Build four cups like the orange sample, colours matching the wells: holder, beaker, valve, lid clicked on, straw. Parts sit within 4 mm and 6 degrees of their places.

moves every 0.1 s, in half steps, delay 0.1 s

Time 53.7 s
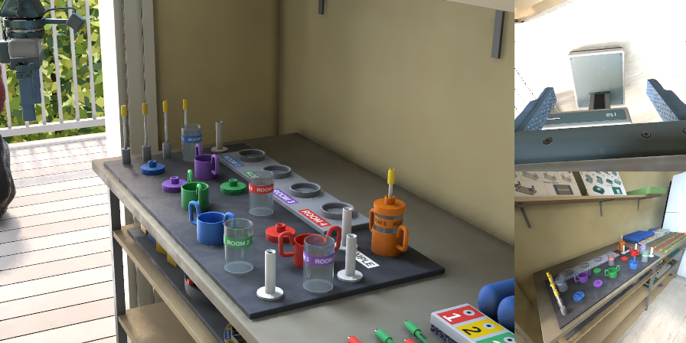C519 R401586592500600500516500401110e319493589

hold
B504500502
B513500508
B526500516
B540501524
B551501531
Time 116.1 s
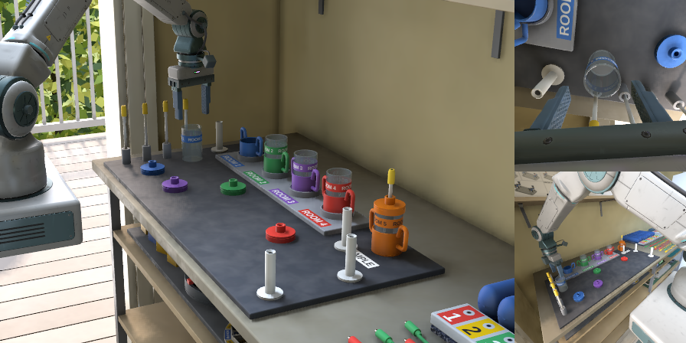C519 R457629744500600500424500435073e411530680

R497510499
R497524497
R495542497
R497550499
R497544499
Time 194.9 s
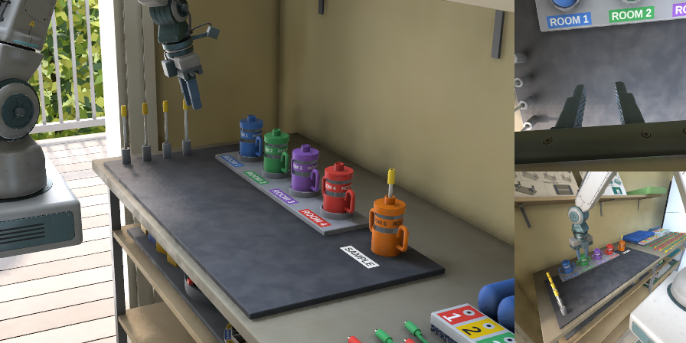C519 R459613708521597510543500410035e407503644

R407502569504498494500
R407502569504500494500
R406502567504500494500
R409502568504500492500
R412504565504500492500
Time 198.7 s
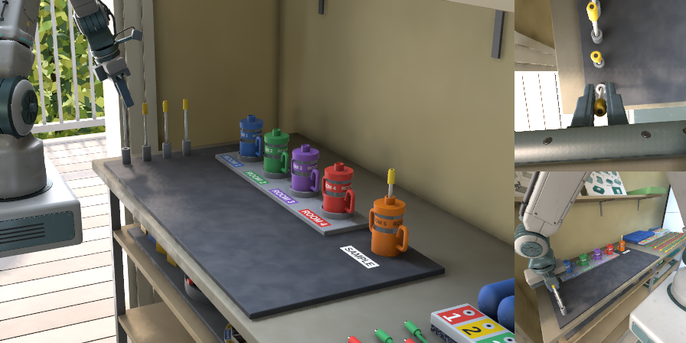C519 R419618737531594514543500410012e389508662

R569450454
R587460439
R592468434
R594476433
R596480434
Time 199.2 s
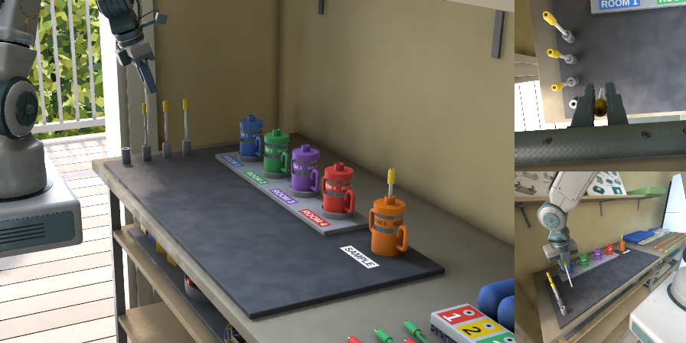C519 R437608724531594515543500410012e393501649

R597482432
R595484432
R595484432
R595486432
R597488432
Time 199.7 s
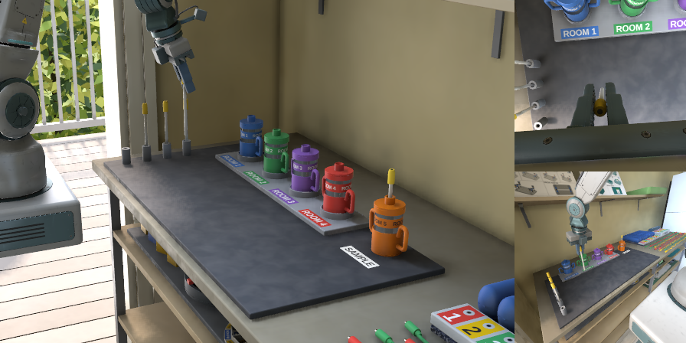C519 R464603704530594515543500410012e401499638

R597488432
R598490434
R595490432
R595492432
R595490432
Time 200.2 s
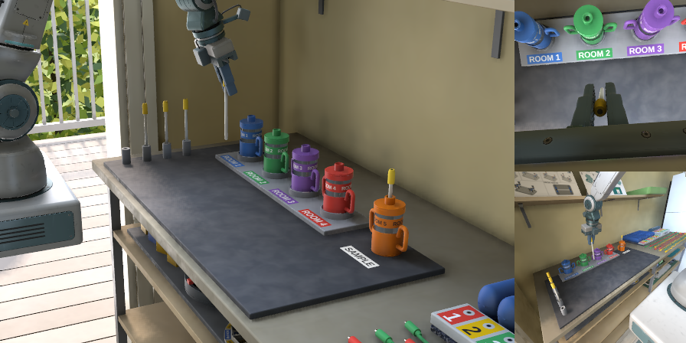C519 R489600687530594515543500410012e410500633

R597492432
R597492432
R595494432
R595494432
R595494432
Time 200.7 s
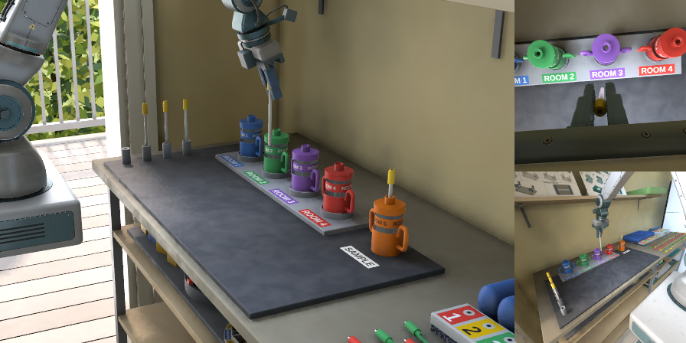C519 R511599671530594515543500410012e420504630

R597494432
R595494432
R592496435
R582496443
R568498452
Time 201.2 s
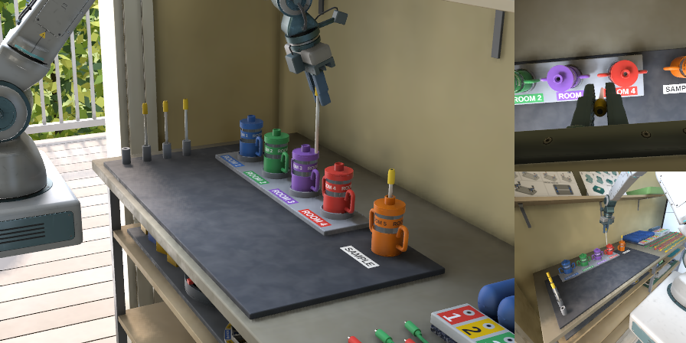C519 R537597652530594515543501410012e438514623

R547498465499500498500
R531498479
R514498491
hold
hold
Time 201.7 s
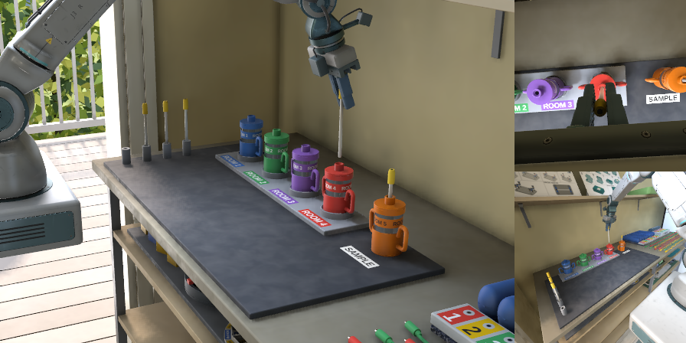C519 R544597647531594515543500410012e443518621

R498510501
R498520501
R498526501
R500526500
R500528500
R500532500
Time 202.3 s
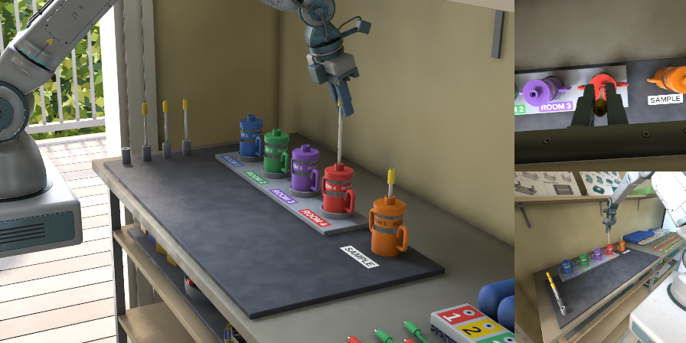C519 R544602647531594515543500410012e444519621

R500536500
R500542500
R500552500
R500564500
R500564500
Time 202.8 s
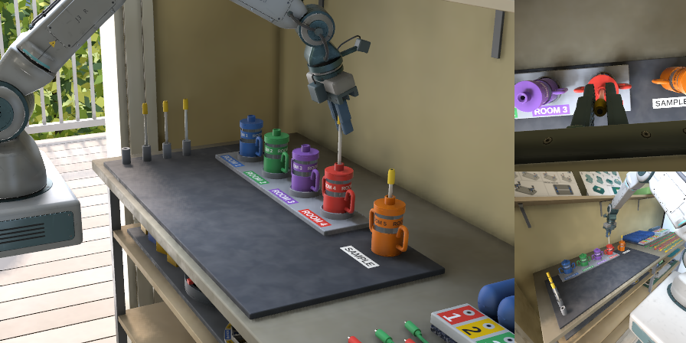C519 R544612647531594515543500410012e447521622

R500558500
R500542500
R499528498
R499512498
R500504500
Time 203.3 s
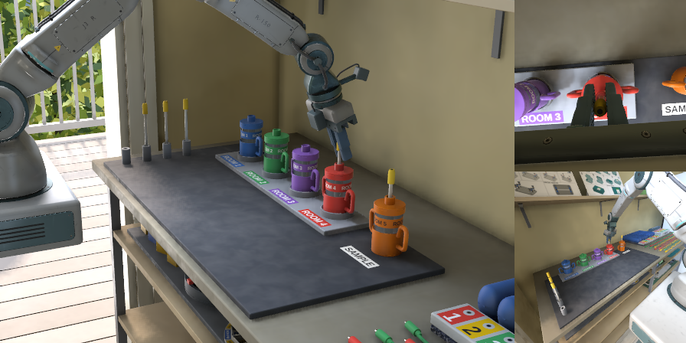C519 R544625647531594515543500410012e451526622

hold
hold
R500500500
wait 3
R500500500500500500514
hold
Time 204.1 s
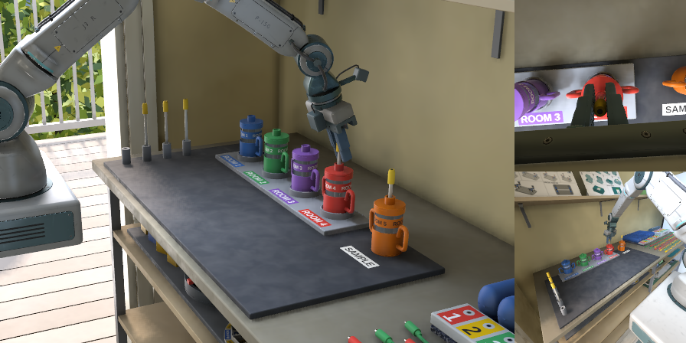C519 R544625647531594515543500410017e451526622

hold
hold
R500496500
R500484500
R500468500
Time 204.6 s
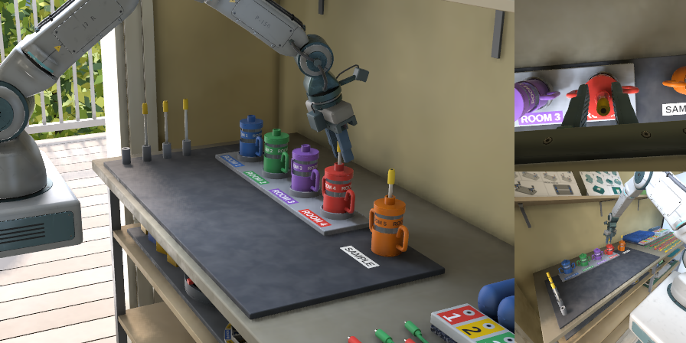C519 R544624647531594515543500410026e451526622

R500450500
R498440501
R496434501
R485438511
R461450534
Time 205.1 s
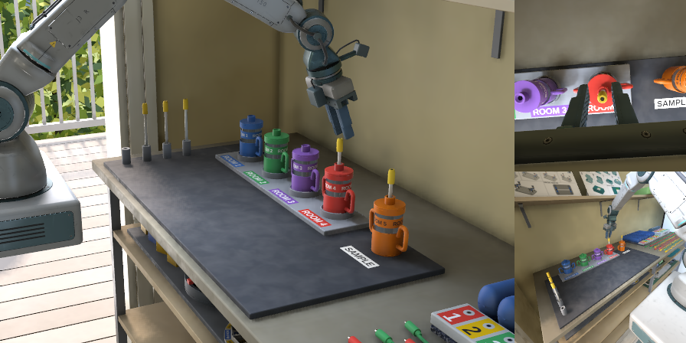C519 R544611647531594515543500410026e447521622

R436464555
R420476569
R414488571500500500503
R412496571
R410498572
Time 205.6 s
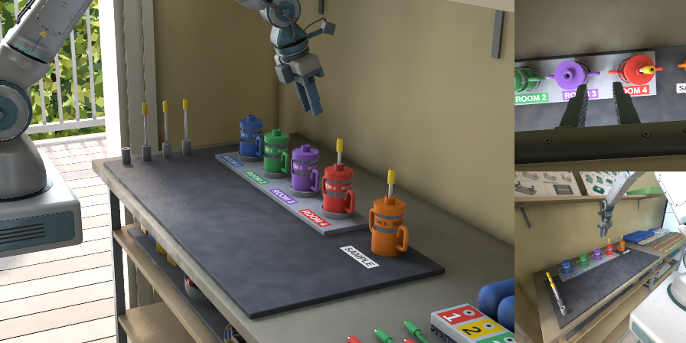C519 R526604662531594515543500410029e434511627

R411500574
R411502574501500502503
R413506573
R413506573
R413506573
